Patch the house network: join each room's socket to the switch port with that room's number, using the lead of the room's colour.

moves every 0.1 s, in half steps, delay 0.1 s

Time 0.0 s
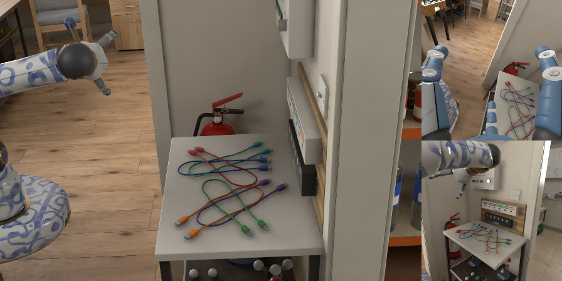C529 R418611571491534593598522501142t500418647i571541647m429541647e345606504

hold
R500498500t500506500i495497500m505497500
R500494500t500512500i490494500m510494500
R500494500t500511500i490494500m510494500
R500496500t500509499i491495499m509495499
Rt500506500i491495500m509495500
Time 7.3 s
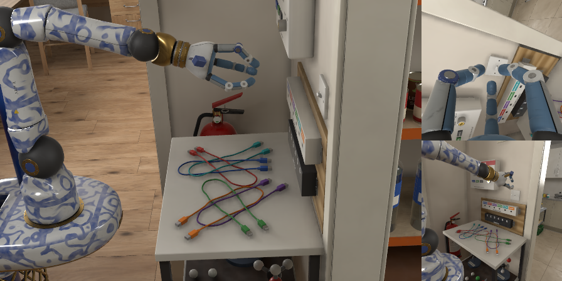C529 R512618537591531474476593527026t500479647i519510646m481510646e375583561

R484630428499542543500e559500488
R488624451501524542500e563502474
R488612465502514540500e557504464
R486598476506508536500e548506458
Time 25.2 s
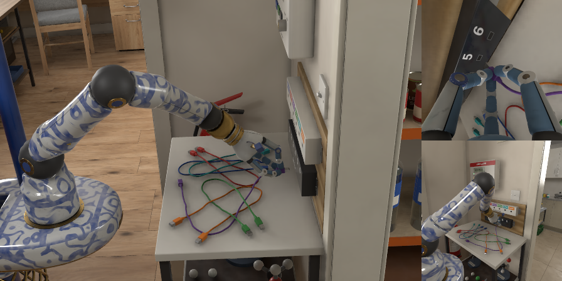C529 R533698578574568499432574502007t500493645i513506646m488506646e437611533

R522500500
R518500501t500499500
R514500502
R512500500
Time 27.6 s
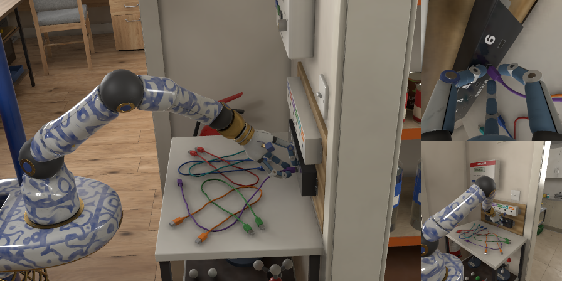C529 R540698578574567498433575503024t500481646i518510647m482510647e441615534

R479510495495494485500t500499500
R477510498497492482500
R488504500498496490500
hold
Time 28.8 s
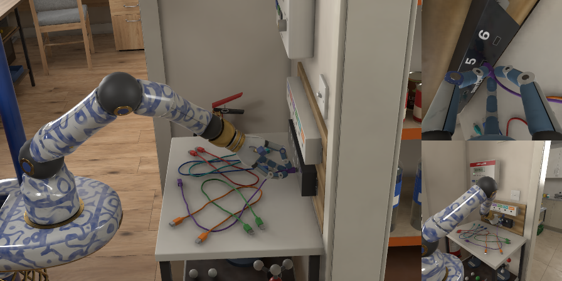C529 R537700578581559499441581499010t500486647i511507647m489506647e440615531

Rt500506497i492495495m508495495
R504498499t500508496i490494494m511494494
R508496501t500508496i489494494m511494494
R514494500t500509496i488493493m512493493
R518496499t500509496i487492492m513492492
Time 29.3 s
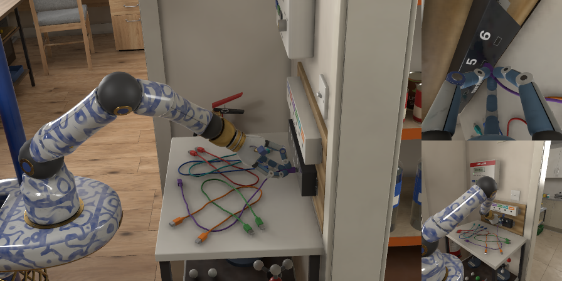C529 R537699578581559499441580499006t500489646i509506646m491506647e440615532

R520496499t500509496i486491492m514491492
R522498498t500509496i485490491m515490491
R518498499t500509495i484489490m516489490
Rt500508495i483488489m517487488
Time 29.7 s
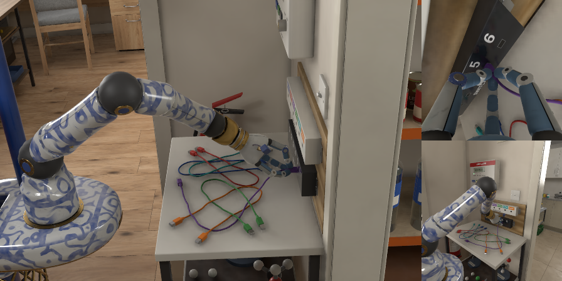C529 R539699578580560499440580499005t500492645i509508647m491508647e440616532

Rt500509495i482487488m518486488
Ri481486487m519486487
Rt500509495i480485486m520485486
R512500498t500510494i479485485m521485485
R502500500
R498500500t500507495i482486487m518486487
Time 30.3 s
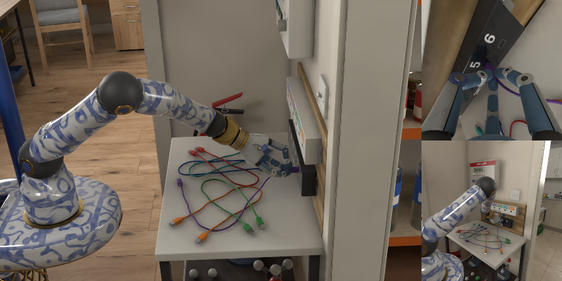C529 R539699578580560499440580499004t500494644i509508647m491508647e440616532

Rt500499499i492493493m508493493
Rt500489502i505501499m495501499
Rt500486503i509504500m490504500
R500498500t500486503i510504501m490505501
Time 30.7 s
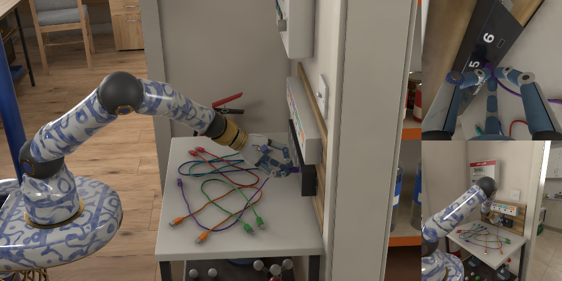C529 R539699578580559499441580499010t500487645i511507645m489507646e440615532

Rt500494501
Ri502501500m497501500
Rt500501500
R492490501i499500500m501500500
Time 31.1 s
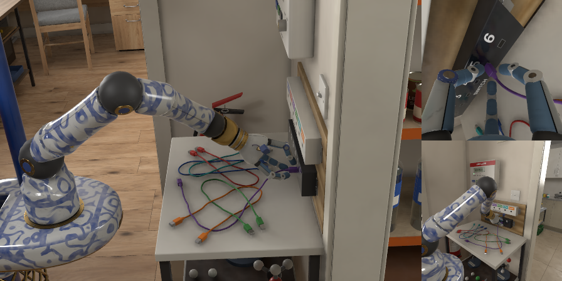C529 R539699578581559499441581499028t500478647i519511646m481511647e440615532

R478470503500500502500
R460454517501500508500
R444448539501500516500e456444527
R441466564502500522500
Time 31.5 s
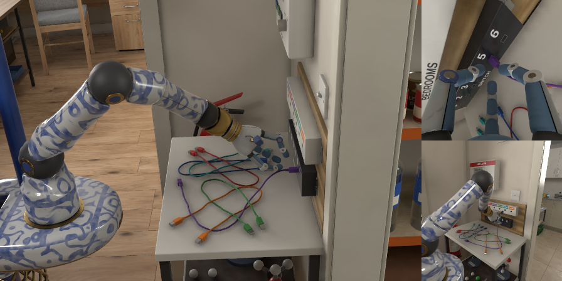C529 R532692581578562499438578499027t500479647i519511646m482511647e435609534

R451498589502500526500
R462526601500500526500
R465544599500500526500
R470552580502500522500
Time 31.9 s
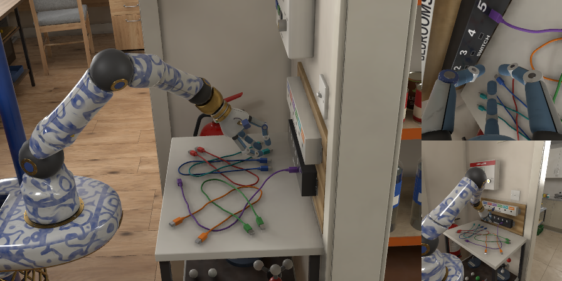C529 R522693600566575500425566500027t500479647i518511646m482511647e435606543

R479556560501500516500
R490552536500500510500e536538521
R499544518
R503528508
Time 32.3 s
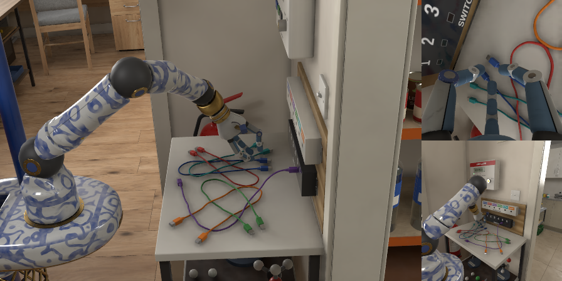C529 R518706612557582500418557500027t500479647i518511646m482511647e445616552

R502510502
hold
hold
hold
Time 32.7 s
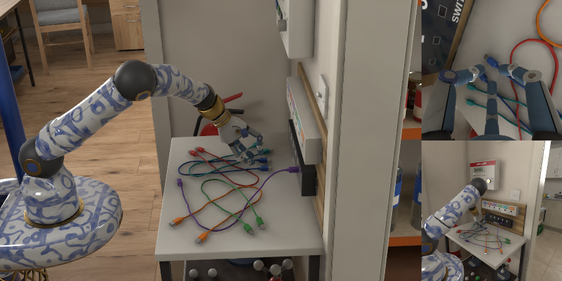C529 R518708612557582500418557500027t500479647i518511646m482511647e446616552

R508508499
R514520500
R518526499
R520526499
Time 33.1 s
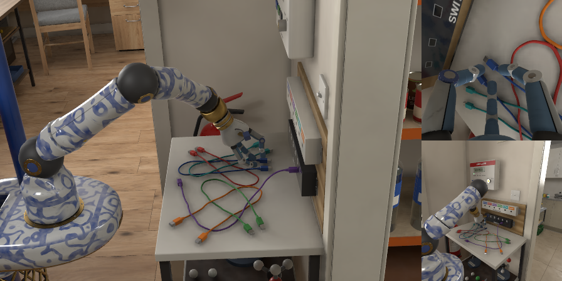C529 R521711612557582500418557500027t500479647i518511646m482511647e448619553

R518524499
R514522500
R510516500
R508510501
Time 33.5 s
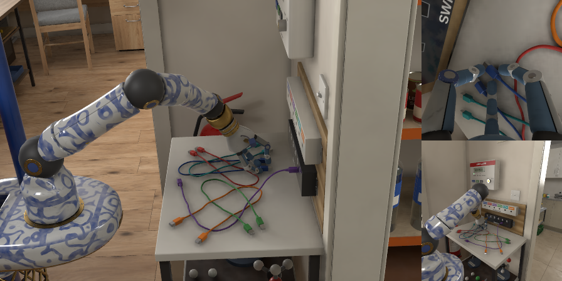C529 R524716612557582500418557500027t500479647i518511646m482511647e450623553

hold
R502504500
Rt500503500i498500501m501499501
Rt500505500i496499501m503498501
Rt500505500i496499500m504498500
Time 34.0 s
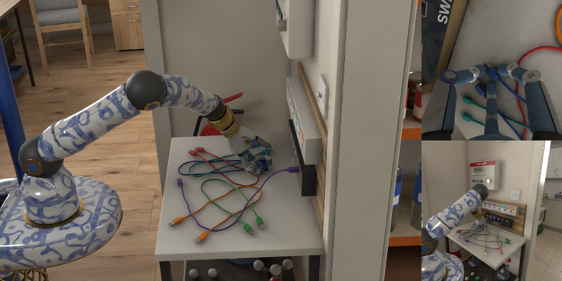C529 R525716612557582500418557500023t500480647i517509646m483509646e451624554

Rt500505500i496498500m505498500
Rt500505500i496498500m505498500
Rt500505500i500501500m500501500
Rt500505500
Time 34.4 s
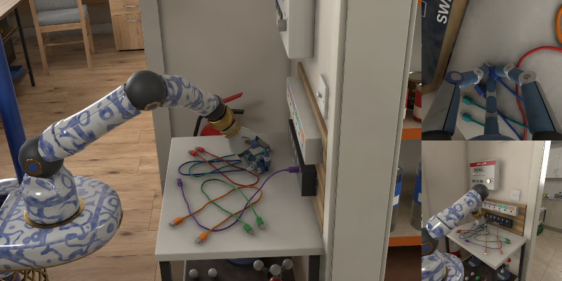C529 R525717612557582500418557500013t500487647i514507647m487506647e451624554

Rt500503500
Rt500502498i494498498m507497498
Rt500504497i491495496m510495496
hold
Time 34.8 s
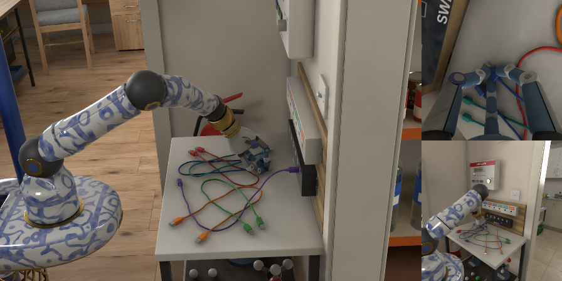C529 R525717612557582500418557500011t500489646i513507646m487506646e451624554

Rt500505497i491496496
Rt500506497i490496496m510496495
R500490500t500507496i489496495m511496494
R500480500i488496495m513496494
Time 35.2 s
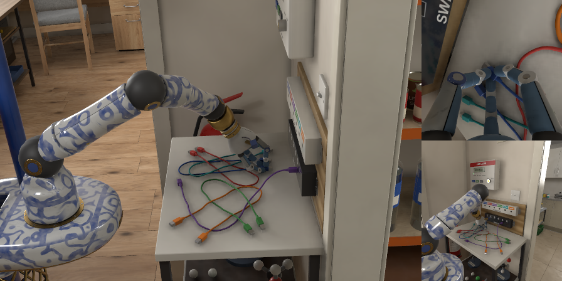C529 R525716612557582500418557500007t500492644i513505646m488505646e451623554

R500468500t500503499i487496494
R500462500t500502500
R500472500
Rm514496493
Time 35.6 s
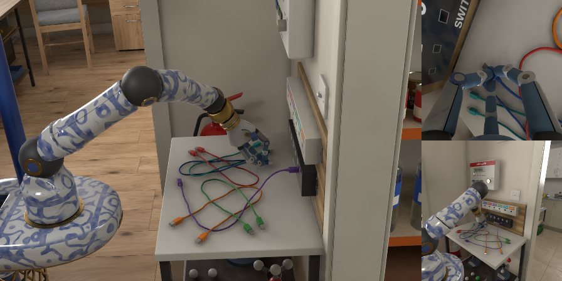C529 R525709612557582500418557500006t500493644i513505646m488505646e449620553

Rt500501499i486497493m514497493
hold
R500496498i487498494
R499478496501500496500t500501500m514498494
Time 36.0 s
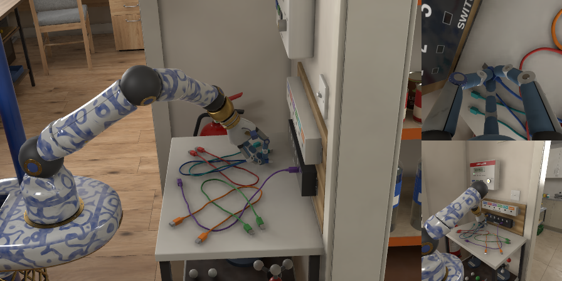C529 R525709612557582500418557500006t500493644i513505646m488505646e449620553

R496458490501502492500
R493438471499504484500m514498493e465458481
R495434454498506476500
R517464457498508478500t500499500i486498494
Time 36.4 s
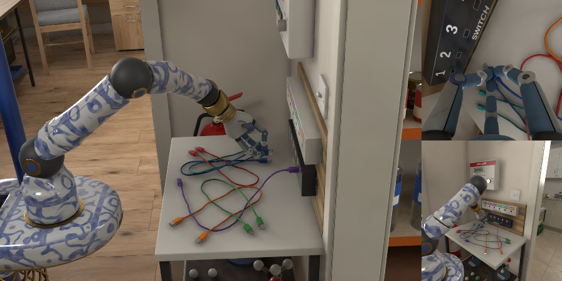C529 R524699608565576499424565502006t500493644i513506646m488506646e444614551

R540500473499506484500
R543516489500502490500i486498493
R530514495499502494500
R514506500t500499501
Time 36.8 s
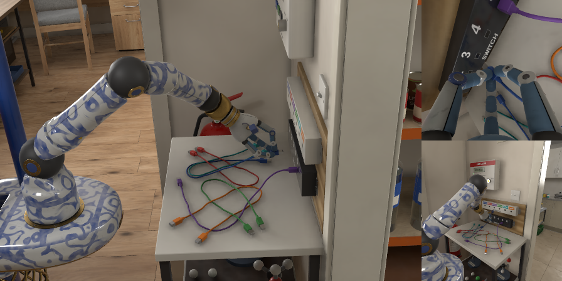C529 R532698602573569496431573504007t500493644i513506646m488505646e443613549

Rm515498493
R500500500
hold
R502500500500498502500
R512498498502494510500i485498493
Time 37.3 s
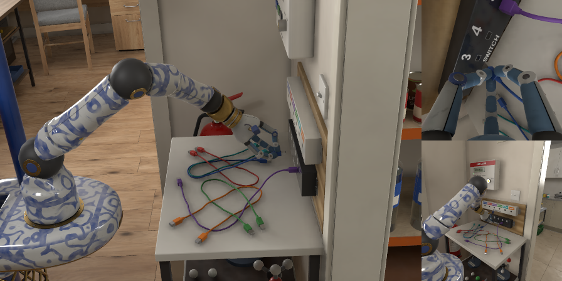C529 R533699602573568495432573504007t500492645i513506646m488505646e444614550

R524496496503492516500
R524498498502494512500
R518498501
R514498502
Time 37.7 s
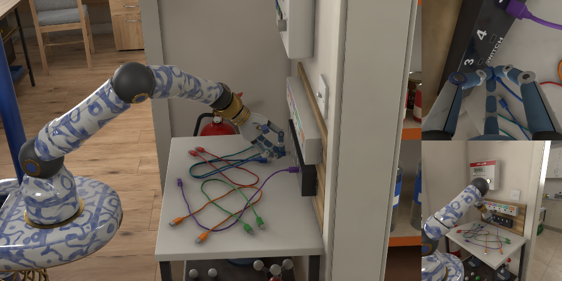C529 R537698602567574499426567502007t500492645i513506646m488505646e446617548

R512500500
R512500498
R512500498
R510500500
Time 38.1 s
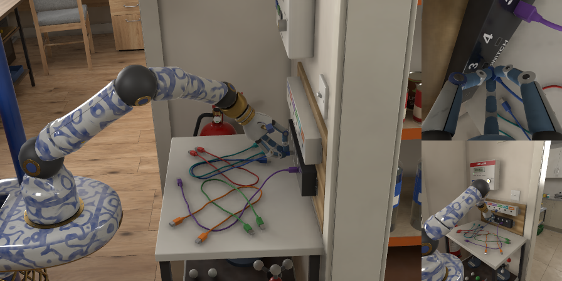C529 R539698602567574499426567501007t500492645i513506646m488506646e447618549

hold
R502500500
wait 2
Ri489497495m511497495
R500500500i496499498m504499498
Ri501500500m499500500
R500502498500500498500t500498500i501501500m499501500
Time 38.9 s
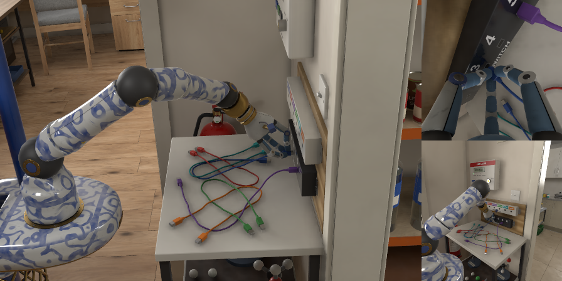C529 R540698602567574499426567502009t500492645i513507646m487506647e447619549

R493504497498500488500t500497500i501501500m499501500
R486506498498500476500t500497500i502502500m499502500
R482508499498498472500t500492501i504503500m496503500
R484508499498496474500t500492501i503502500m496504499
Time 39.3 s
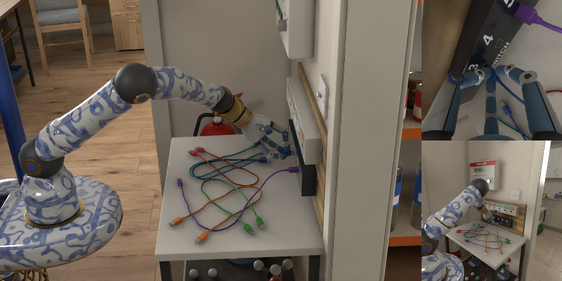C529 R539699602573568499432573501013t500489645i515508646m485507647e446617550

R490504502500498486500m498502500
R496500501t500497501
R500500500500500498500
Rt500501501i498499500m502499500
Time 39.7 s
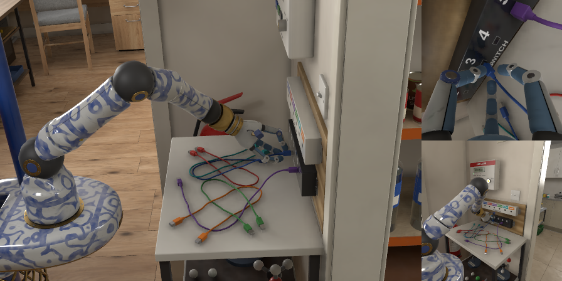C529 R537700602581559500441581499023t500481646i518510646m482510647e445616550

Rt500505500i496498500m505497500
Rt500505500i496498500
Rt500505500i496498500m505497500
Rt500505500i496498500m505497500
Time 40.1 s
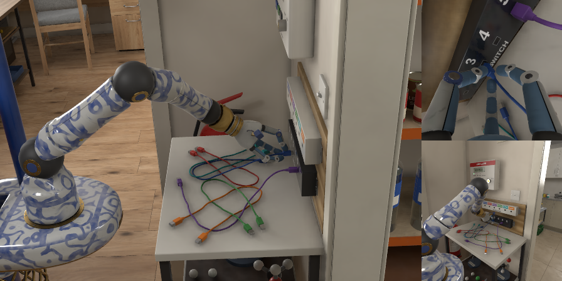C529 R537700602581558500442581499015t500485647i514508647m486508647e445616550

Rt500505500i496498500m505497500
Rt500500499i495498500
Rt500506496i494497496m508496495
hold
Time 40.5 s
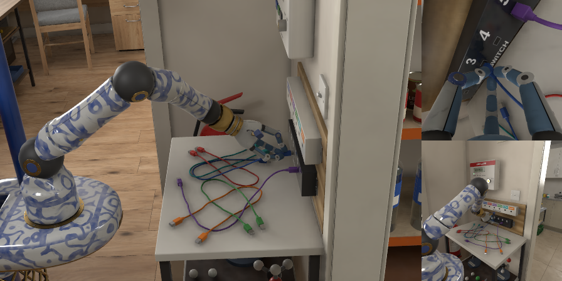C529 R537700602581558500442581499008t500488647i511506647m489506648e445616550

R506496499t500508497i492496495m510494494
R512494500t500508497m511494494
R516494499t500508497i490494495m511493494
R518496499t500508497i489493494m512492493
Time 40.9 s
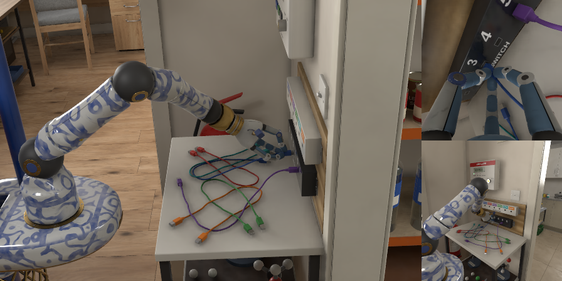C529 R538699602581558500442581499005t500491645i510506646m491507647e445616550

R520498499500500500500t500508496i488492493m513491492
R520498499t500508496i487491492m514490491
R518498499t500509495i486490491m515489490
Ri484489490m516488489
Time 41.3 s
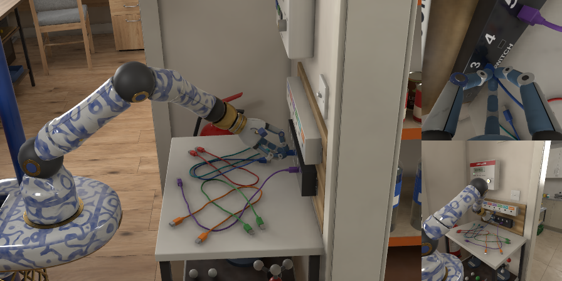C529 R540698602581559500441581499005t500494645i510508646m491508647e446617551

Rt500509495i483488489m517487488
Rt500509495i482487489m518486488
R514500498t500510494i481486488m519485487
R506500499t500510494i480486487m520485486
R498500500
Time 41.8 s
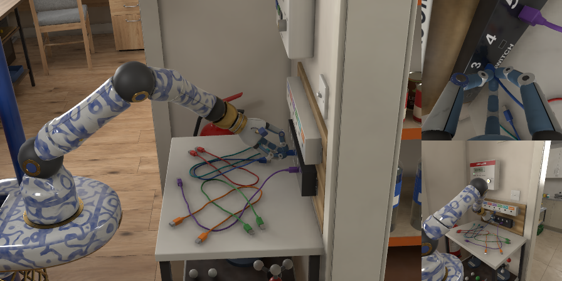C529 R539698602581559500441581499004t500495644i510508646m491508647e446617551

Rt500504497i487490491m513489491
Rt500493500i499498497m501497497
R502498500t500486502i507503500m492502500
Rt500485502i509504500m490504500
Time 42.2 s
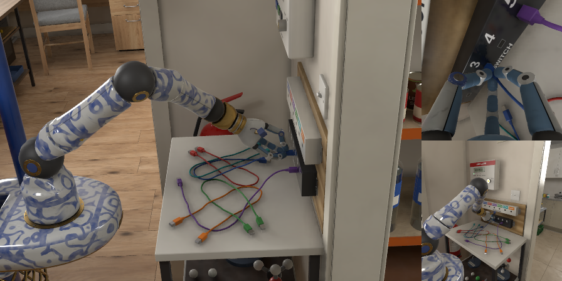C529 R539699602581559499441581499010t500488645i512508645m489507646e446616551

Rt500490502i509504501m490504501
Ri504502501m495502501
Rm499501500
R496498501e501502494
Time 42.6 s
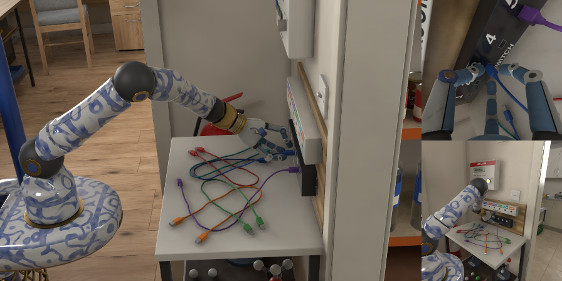C529 R539698602581558500442581499028t500478647i519511647m481511647e446616551

R486482500500502502500t500501500
R472464504501502506500
R454450517500506512500
R440450532501510518500
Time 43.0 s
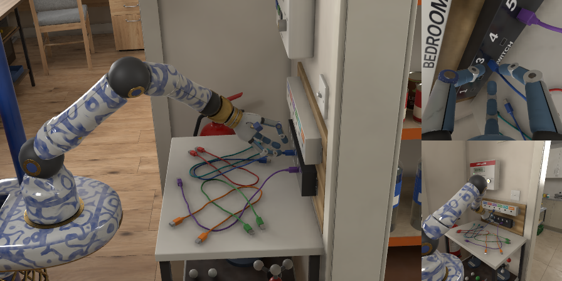C529 R535693603579561499439579500027t500479647i519511647m481511646e443613550

R440480558502512524500
R449514575502514528500
R458538580502516528500
R461550571504514526500
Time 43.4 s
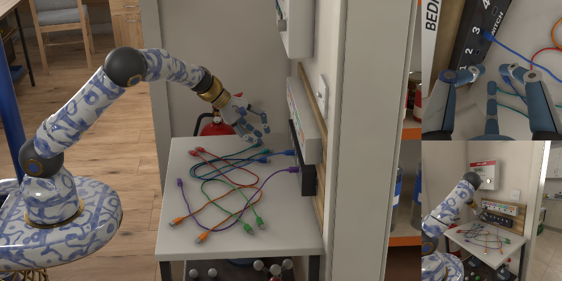C529 R523692616567574492427567508027t500479647i519511647m481511646e440610557

R476556550503510520500
R490558528502506512500
R500550510501504506500e524534510
R503534504
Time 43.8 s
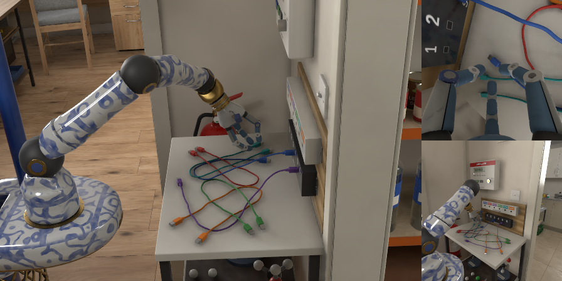C529 R518704625557582489420558515027t500479647i519511647m481511646e447618567

R502516500
hold
hold
R500500500
R502502500
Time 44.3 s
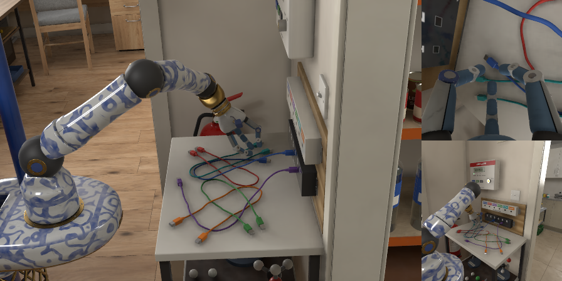C529 R519707625556582489419557515027t500479647i519511647m481511646e449622567

R508510499500498500500
R514518498
R518524497502498500500
R520528497502496500500
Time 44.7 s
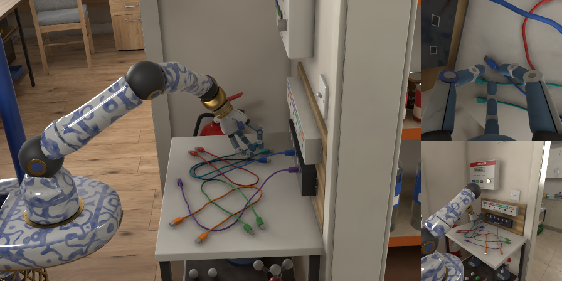C529 R521710625556582490419557514027t500479647i519511647m481511646e451624567

R517526495
R514520498
R510514498
R508510499
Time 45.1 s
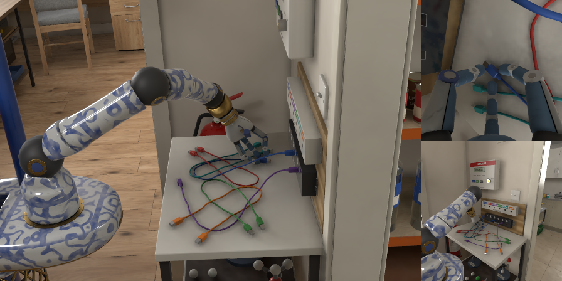C529 R524715625556582491419557514027t500479647i519511647m481511646e452627567

R504506499
hold
Rt500503500i498500500m501499500
Rt500505500i496499500m503498501
Rt500505500
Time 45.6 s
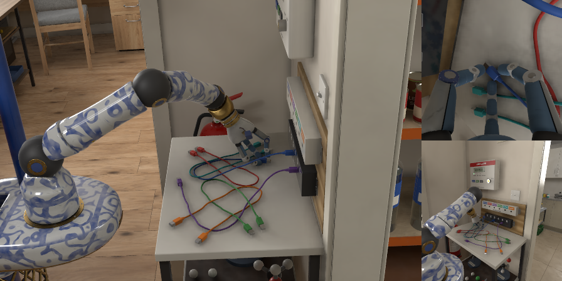C529 R525716625556582491419557513025t500480647i518510646m482510646e453628568

Rt500505500i496499501m503499501
Rt500505500i496499500m504498500
Rt500505500i496498500m505498500
Rt500505500i499500500m501500500
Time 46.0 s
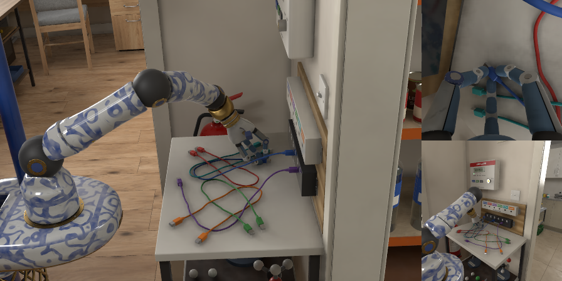C529 R525717625556582491419557514014t500487647i514507647m486507647e453628568

Rt500501500m502500500
Rt500503498i494498497m506498497
Rt500506497i490495495m510495495
Rt500508495i487494493m513494493
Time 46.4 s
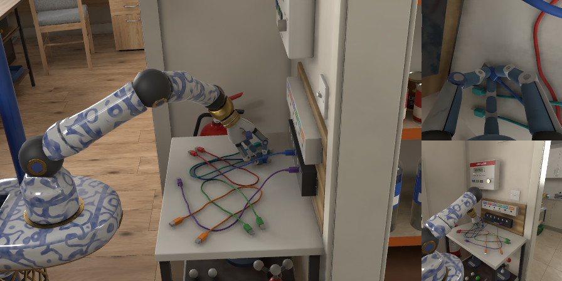C529 R525717625557582491419557514011t500489646i513507646m487507647e453628568

Rt500507496
hold
R500492500t500504498
R500480500i488496494
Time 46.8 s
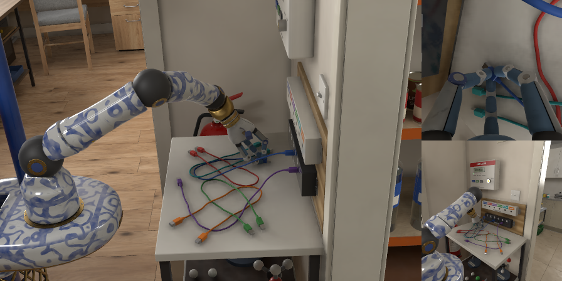C529 R525716625557582491419557513007t500492644i512506646m487505646e453628568

R500466498m513496494
R500462498
R500474500i487496494
Ri487497494
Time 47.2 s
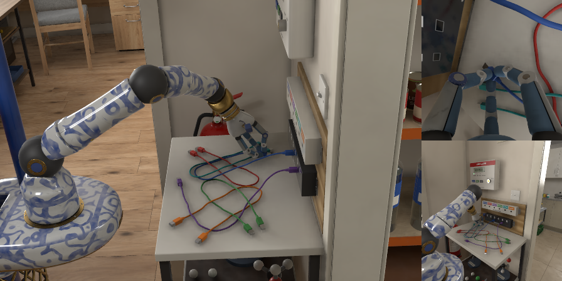C529 R525709624557582491419557513007t500492644i512506646m487505646e451625567

Rt500502499
R500498500m514497493
hold
hold
